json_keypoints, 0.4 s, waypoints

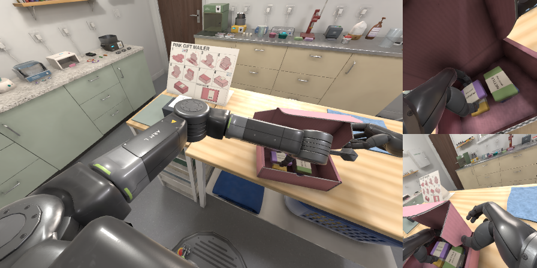R 567 -261 982, -12 84 -53, 99 15 0, 41, tips 14 19 124, 24 75 126, 6 75 125, -10 40 66, -21 39 60. L 493 -117 885, 0 -1 -100, -99 -17 0, 43, tips 15 -18 124, 23 -76 125, 7 -75 125, -10 -43 56, -22 -42 51. Base. Head 24 44. Camera 97 30 1355, 61 29 -73, 41 -91 -3
{"right": {"points": [581.2, -361.1, 1045.3, 536.4, -265.1, 981.4, 596.6, -256.1, 981.7], "thumb": [14.4, 19.5, 124.3], "index": [23.7, 75.4, 125.5], "middle": [6.5, 75.4, 125.3], "ring": [-9.6, 40.2, 66.4], "little": [-20.9, 39.2, 59.6]}, "left": {"points": [493.4, -116.7, 1005.2, 462.3, -122.6, 885.3, 524.1, -112.0, 885.1], "thumb": [15.4, -18.1, 124.4], "index": [22.8, -76.2, 125.4], "middle": [6.6, -75.4, 124.7], "ring": [-9.7, -42.9, 55.5], "little": [-21.9, -41.8, 50.8]}, "base": [0.0, 0.0, 0.000], "head": [0.420, 0.769]}

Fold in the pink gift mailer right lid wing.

{"right": {"points": [586.8, -327.0, 1047.3, 545.0, -231.0, 983.5, 594.7, -222.5, 983.7], "thumb": [15.3, 26.5, 124.7], "index": [23.7, 65.8, 125.5], "middle": [6.5, 66.3, 125.3], "ring": [-9.7, 40.3, 66.7], "little": [-21.4, 39.8, 59.2]}, "left": {"points": [493.0, -116.8, 999.5, 469.4, -120.9, 879.5, 516.5, -112.8, 879.5], "thumb": [17.0, -38.8, 120.4], "index": [22.6, -68.6, 124.4], "middle": [6.2, -64.5, 122.0], "ring": [-9.8, -43.1, 55.3], "little": [-21.2, -41.0, 51.5]}, "base": [0.1, 0.1, 0.000]}
